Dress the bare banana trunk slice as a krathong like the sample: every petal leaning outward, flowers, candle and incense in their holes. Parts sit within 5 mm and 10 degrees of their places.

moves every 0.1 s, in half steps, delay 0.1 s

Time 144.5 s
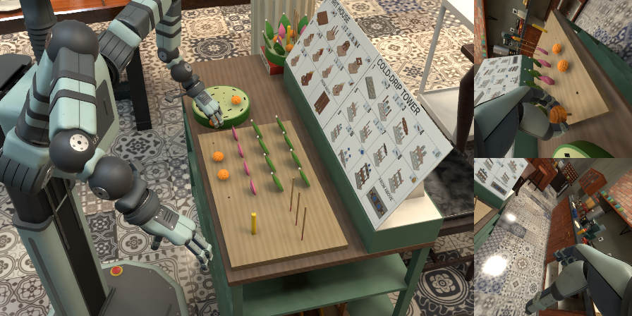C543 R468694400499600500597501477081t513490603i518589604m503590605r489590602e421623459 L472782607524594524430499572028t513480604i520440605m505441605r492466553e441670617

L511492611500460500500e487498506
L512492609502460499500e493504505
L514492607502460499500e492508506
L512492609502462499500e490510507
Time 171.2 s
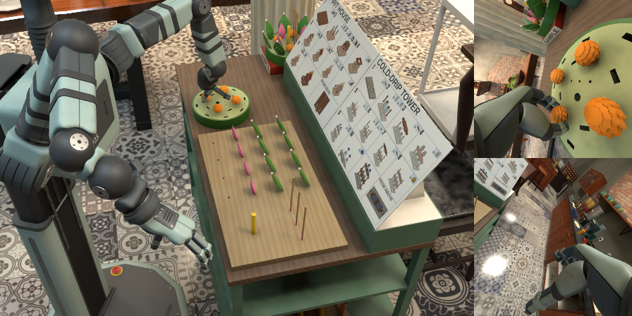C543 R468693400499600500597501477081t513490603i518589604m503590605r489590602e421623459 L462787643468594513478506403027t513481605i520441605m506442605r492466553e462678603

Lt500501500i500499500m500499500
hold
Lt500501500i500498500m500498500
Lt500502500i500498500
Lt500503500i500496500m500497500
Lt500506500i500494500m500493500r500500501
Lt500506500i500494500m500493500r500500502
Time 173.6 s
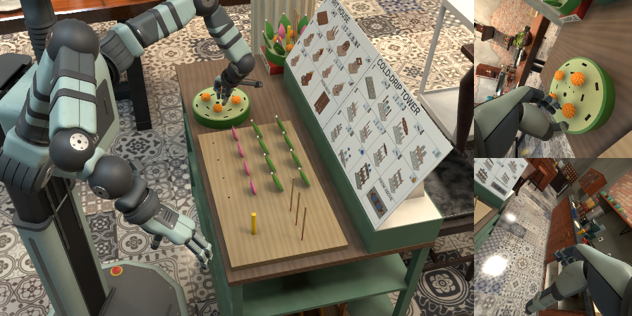C543 R468693400499600500597501477081t513490603i518589604m503590605r489590602e421623459 L479774618478597490535498406024t513479604i520443605m505442605r492466556e468670593

L525492444498462494500m501500500
L522492444500464493500
L519492443500464493500
L516490443500462493500
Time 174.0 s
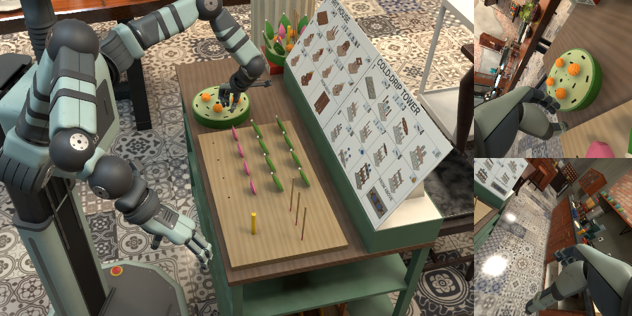C543 R468693400499600500597501477081t513490603i518589604m503590605r489590602e421623459 L485773607487598485559495419024t513479605i520443605m506442605r492466556e471671589

L515492441502462492500
L512492440502462492500
L509492440502464492500e507498485
L509492440502464492500
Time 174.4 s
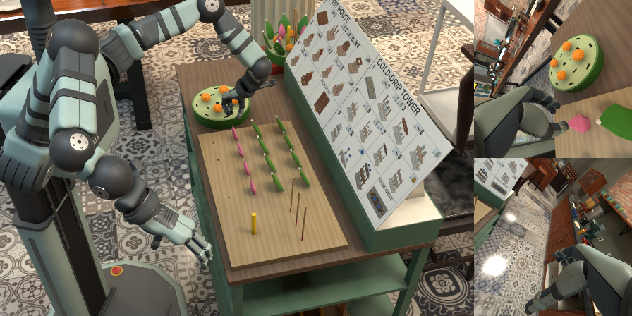C543 R468694400499600500597501477081t513490603i518589604m503590605r489590602e421623459 L489772594497599483579492439024t513479605i520443605m506442605r492466556e472671587

L508490438503462493500
L506490438503462493500
L504492436504462492500
L502494436504462492500
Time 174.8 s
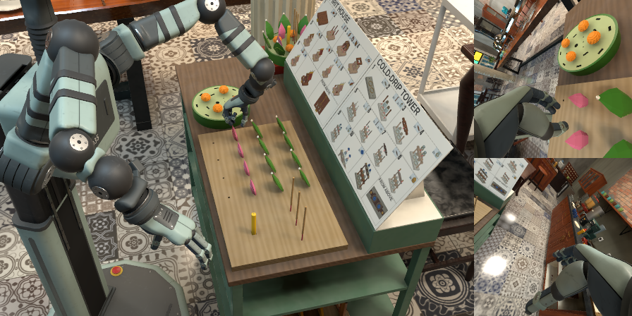C543 R468693400499600500597501477081t513490603i518589604m503590605r489590602e421623459 L491770581507599486592488462024t513479605i520443605m506442605r492466556e473671587

L499494435504462495500
L500496434504464495500
L502498436505464494500
L502500436507462495500
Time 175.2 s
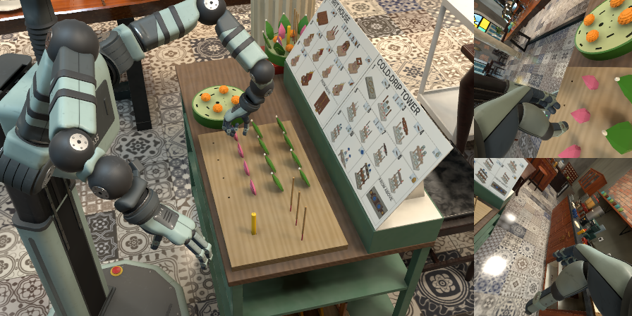C543 R468693400499600500597501477081t513490603i518589604m503590605r489590602e421623459 L492770568514599492598485487024t513479605i520443605m506442605r492466556e473673586

L502504436507462495500
L504512439507462495500
L507520447505464497500e511534485
L508526463503474498500
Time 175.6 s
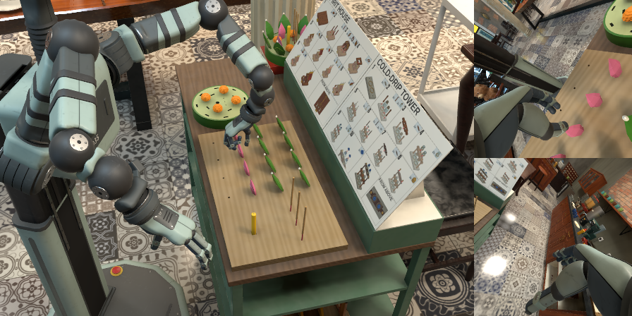C543 R468694400499600500597501477081t513490603i518589604m503590605r489590602e421623459 L494771557518598501598482510024t513479605i520443605m506442605r492466556e475676584

L506528481502486499500
L503518493
hold
hold
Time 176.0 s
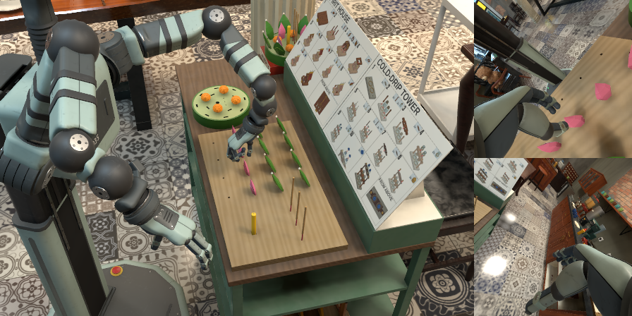C543 R468694400499600500597501477081t513490603i518589604m503590605r489590602e421623459 L495776552518598505596481522024t513479605i520443605m506442605r492466556e476681582

hold
hold
L500512500502500499500
L503526501502498499500
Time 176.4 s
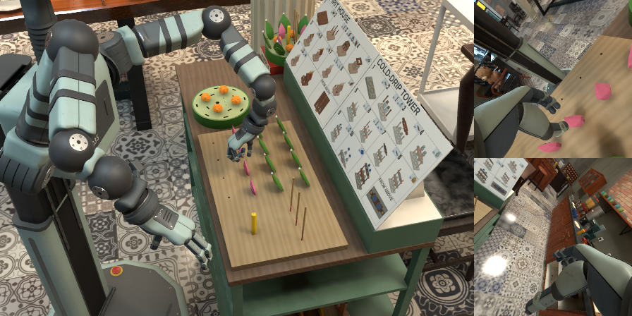C543 R468693400499600500597501477081t513490603i518589604m503590605r489590602e421623459 L495776552518598505596481522024t513479605i520443605m506442605r492466556e476681582

L506540501
L506546501t500498500i500502500m500502500
L506540501t500497500i500501500r500500499
L503528501t500496499i500502499m500502499r500500498
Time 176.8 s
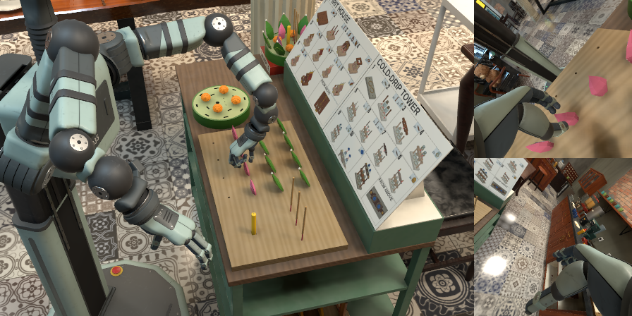C543 R468694400499600500597501477081t513490603i518589604m503590605r489590602e421623459 L497785552518598506596481523023t513479605i520444605m506443605r492466556e478687578

L500514500t500499500i500501500m500501500r500500499
Lt500498500i500502500m500502500r500500499
Lt500499500i500501500r500500499
Lm500502500r500500501
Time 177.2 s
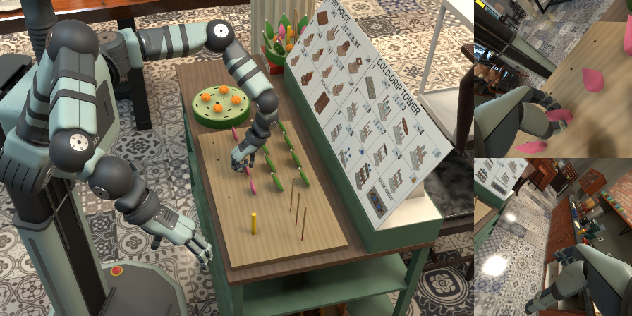C543 R468693400499600500597501477081t513490603i518589604m503590605r489590602e421623459 L497788552519598505595481523017t513475604i520446605m506446605r492466554e478688578

Lt500496500i500504500m500505500
Lm500505500
Lt500496500m500505500
Lt500496500i500505500m500505500
Lt499496500m500505500
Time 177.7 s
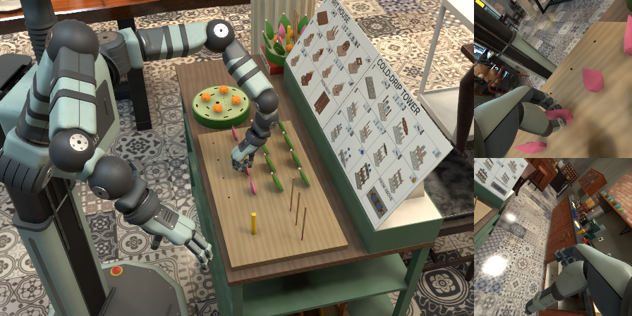C543 R468694400499600500597501477081t513490603i518589604m503590605r489590602e421623459 L497788552519598505595481523009t513472604i520449605m506451605r492466556e478688578

Lt499501500i500505500m500501500
Lt500498499i500501500m499502499
L498498501t500496498r500500499
L497484499t501494499m500503499r500500498
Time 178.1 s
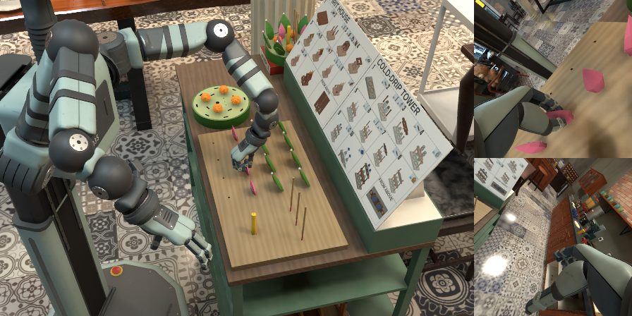C543 R468694400499600500597501477081t513490603i518589604m503590605r489590602e421623459 L497788552519598505595481523007t513472605i520452606m505452606r492466556e478688578

L497466499i499501499
L498448501499502498500r500500498
L497438507499506498500
L495442518500518500500
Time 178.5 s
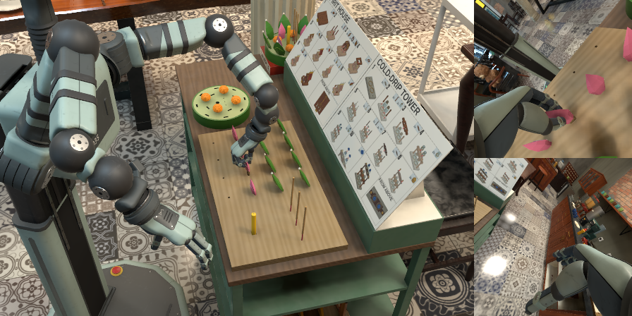C543 R468694400499600500597501477081t513490603i518589604m503590605r489590602e421623459 L498782552519598505595480522006t513471605i520452605m506453606r492466554e478684580

L495454528501532502500
L495466535501540502500
L495472542500540500500
L494478548500538500500
